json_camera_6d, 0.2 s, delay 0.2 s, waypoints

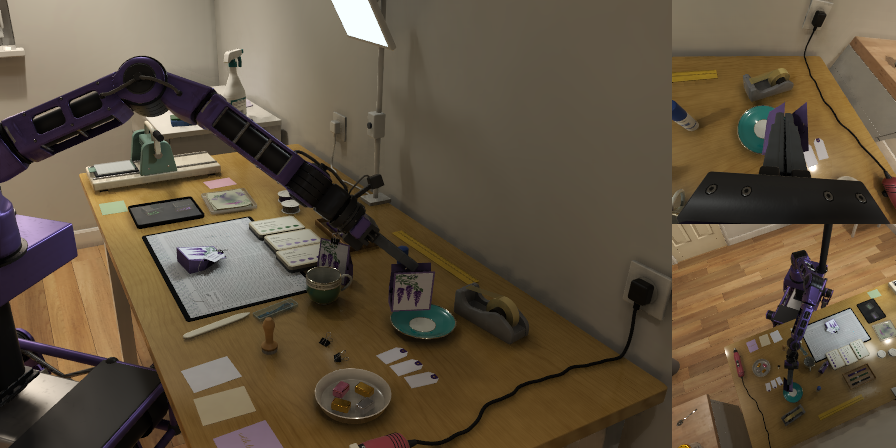R 141 75 1185, 78 60 20, 7 23 -97, 1. Camera 710, 1 -91 -41
{"arm": {"position": [0.141, 0.075, 1.185], "rotation": [0.628, -0.766, -0.138, 0.071, 0.233, -0.970], "gripper": 0.001}}

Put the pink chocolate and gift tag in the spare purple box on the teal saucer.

{"arm": {"position": [0.164, 0.090, 1.207], "rotation": [0.611, -0.788, -0.077, 0.175, 0.229, -0.958], "gripper": 0.003}}
